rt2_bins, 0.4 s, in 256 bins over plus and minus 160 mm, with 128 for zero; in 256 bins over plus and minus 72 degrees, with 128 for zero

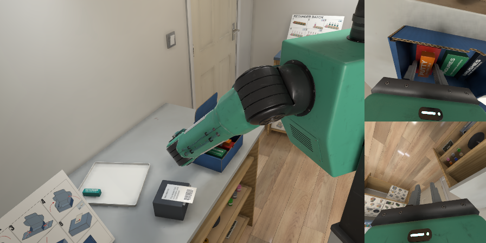R 436 -302 938, 38 0 -92, -1 100 0, 26. L 580 113 858, 22 18 -96, -63 78 0, 43. Base. Camera -440 587 1649, 83 -23 -52, -31 -95 -7

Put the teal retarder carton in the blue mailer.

0 128 128 128 128 128 128 195 127 127 146 128 128 128 165 128 128 128
